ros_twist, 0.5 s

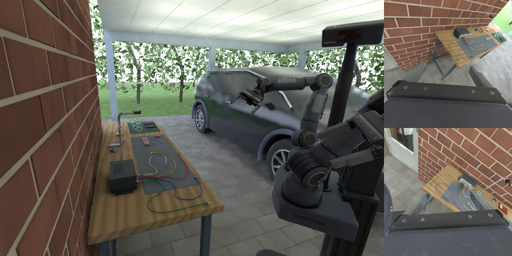R 396 -44 1267, 38 77 -51, 89 -15 44, 110. L 49 464 1274, 83 2 -56, 20 -95 26, 110. Base. Camera 147 1041 1451, 43 -86 -27, -89 -46 2

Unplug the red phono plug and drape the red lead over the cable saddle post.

right_twist: {linear: {x: -0.001, y: 0.000, z: 0.000}, angular: {x: 0.00, y: 0.00, z: 0.00}}
right_gripper: {position: 0.110}
left_twist: {linear: {x: -0.001, y: 0.000, z: 0.000}, angular: {x: 0.00, y: 0.00, z: 0.00}}
left_gripper: {position: 0.110}
cmd_vel: {linear: {x: 0.242, y: -0.186}, angular: {z: 0.624}}
